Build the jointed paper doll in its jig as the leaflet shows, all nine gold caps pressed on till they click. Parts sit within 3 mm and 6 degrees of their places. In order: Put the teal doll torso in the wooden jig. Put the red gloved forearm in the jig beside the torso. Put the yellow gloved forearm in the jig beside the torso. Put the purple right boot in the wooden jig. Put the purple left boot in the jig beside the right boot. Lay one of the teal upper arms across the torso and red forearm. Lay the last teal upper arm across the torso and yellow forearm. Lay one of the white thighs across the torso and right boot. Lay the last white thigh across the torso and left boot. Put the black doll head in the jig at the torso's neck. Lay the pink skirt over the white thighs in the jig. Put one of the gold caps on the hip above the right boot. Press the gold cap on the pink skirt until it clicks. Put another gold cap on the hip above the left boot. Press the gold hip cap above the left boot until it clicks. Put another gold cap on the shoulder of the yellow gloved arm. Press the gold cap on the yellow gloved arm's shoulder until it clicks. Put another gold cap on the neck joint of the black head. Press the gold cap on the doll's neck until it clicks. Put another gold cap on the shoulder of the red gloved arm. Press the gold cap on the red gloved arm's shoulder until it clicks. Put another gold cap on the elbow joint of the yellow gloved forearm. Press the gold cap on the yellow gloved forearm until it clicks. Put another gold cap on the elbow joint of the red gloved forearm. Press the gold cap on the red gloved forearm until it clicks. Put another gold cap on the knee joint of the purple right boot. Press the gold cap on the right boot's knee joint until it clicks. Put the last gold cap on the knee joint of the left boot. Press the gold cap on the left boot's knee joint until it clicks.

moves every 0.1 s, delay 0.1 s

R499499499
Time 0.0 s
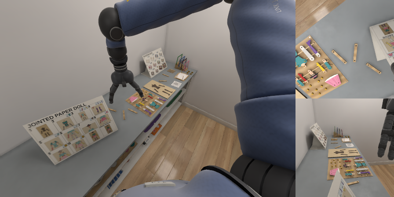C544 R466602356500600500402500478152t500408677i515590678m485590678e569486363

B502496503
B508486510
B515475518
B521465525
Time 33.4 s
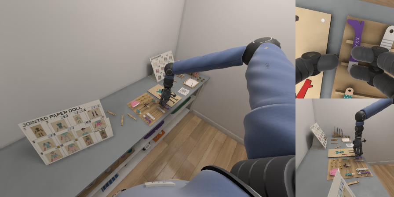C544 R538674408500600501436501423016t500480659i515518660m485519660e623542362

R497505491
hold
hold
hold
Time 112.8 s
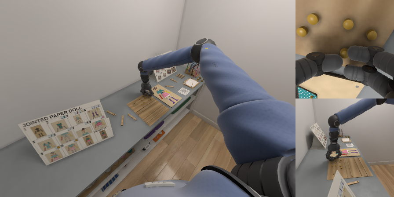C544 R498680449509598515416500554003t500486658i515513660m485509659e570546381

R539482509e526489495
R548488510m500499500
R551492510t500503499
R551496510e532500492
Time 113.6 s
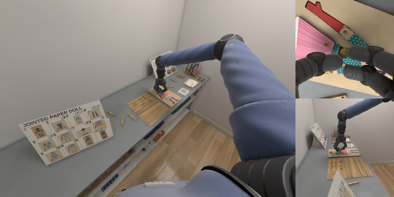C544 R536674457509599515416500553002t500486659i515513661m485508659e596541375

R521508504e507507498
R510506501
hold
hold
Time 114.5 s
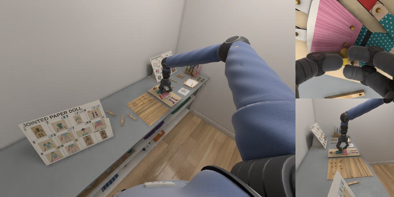C544 R547677459509598515416500553002t500486659i515513661m485508659e601543373

R496498494
R498499496
R499500498
R499501499
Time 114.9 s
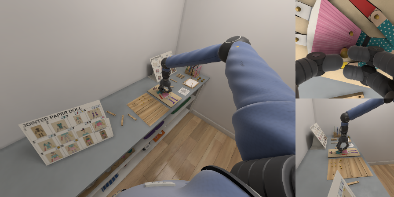C544 R545677458510598515416500554002t500486659i515513661m485508659e601543373

R499501499
R499500499
R499499499
hold
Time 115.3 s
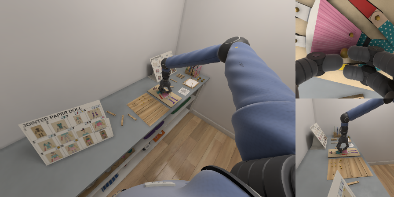C544 R545679458510598515416500554002t500486659i515513661m485508659e601543373

hold
Rt500502499
Rt500501500i500499500
Rt500499500i500501500m500501500
Rt500498500i500502500m500502500
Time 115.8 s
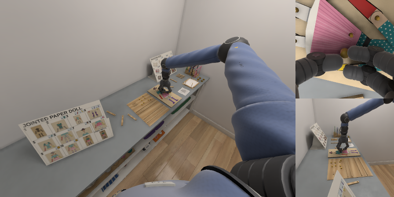C544 R545679458509598515416500554002t500486659i515513661m485508659e601543373

Rt500496500i500504500m500504500
Rt500494500i500506500m500508501
R500499498t500496500i500504500m500508501
hold
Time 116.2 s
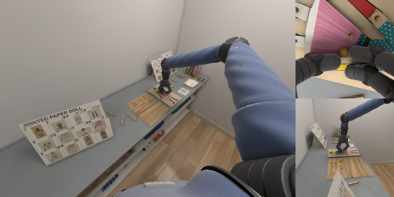C544 R545679458509598515416500554010t500482659i515517661m485512659e601543373

hold
R499498499
hold
R499495499
R499492499
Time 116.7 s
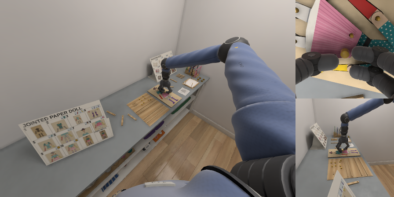C544 R545678458509598515416500553016t500480659i515519661m485518660e601543373

R500492499
R501494498
R504496499
R507497500
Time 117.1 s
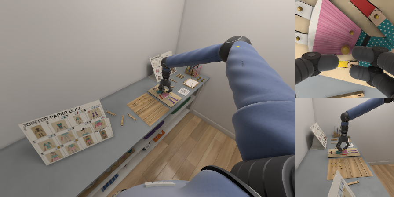C544 R546676458509598515415500553016t500480659i515519661m485518660e602542373

R508498500
R508499499
R506499499
R503500499
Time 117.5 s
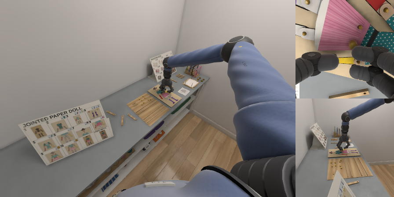C544 R550676458509598515416500554016t500480659i515519661m485518660e604542372

R501501499
R500503499
R499503499
R500504498
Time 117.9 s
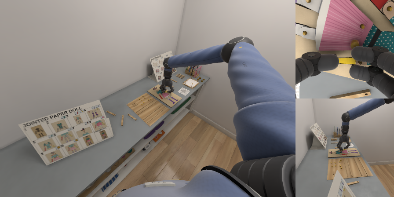C544 R550677458509598515416500554016t500480659i515518659m485518660e604543372

R500505498i500501501
R501505498
R501505498i500502503
R501504498
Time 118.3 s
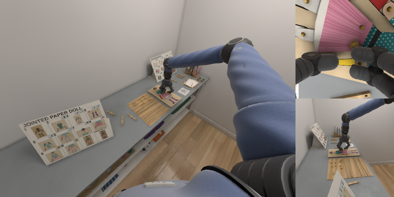C544 R550678458509599515416499554016t500480659i515517657m485518660e604544372

hold
Ri500502505
R501503498i500503506
R501497498e497499501
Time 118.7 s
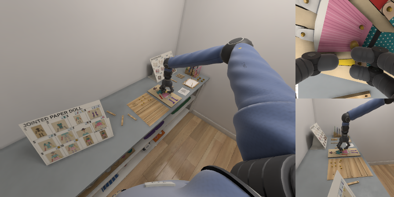C544 R550678459508599515416499554015t500480659i515517657m485518660e605544372

R501491498i500504506e496494501
R500489499
R497488499
R488490497i500499498
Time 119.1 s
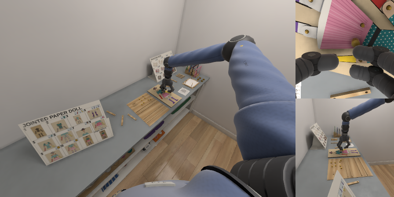C544 R550675458509598515416500554017t500480659i515521664m485518660e604541371

R476494494i500498497
R461498492i500498497
R451499491e467503512
R447499490
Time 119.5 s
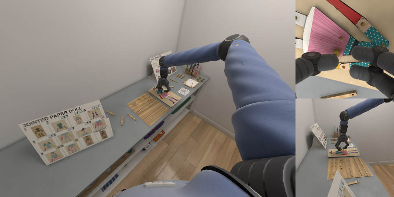C544 R535674455509598515415500553016t500480659i515518660m485518660e595541375

R447498489
R448500489e464507510
R447500489e460507510
R446500490e459508509
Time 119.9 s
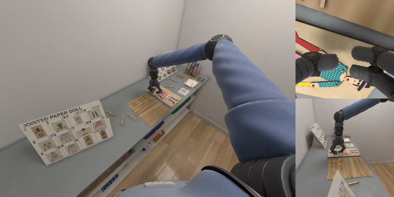C544 R512674452510598515416500554016t500480659i515518660m485518660e580542379

R447502490e460507507
R452504490
R458506490
R469507493
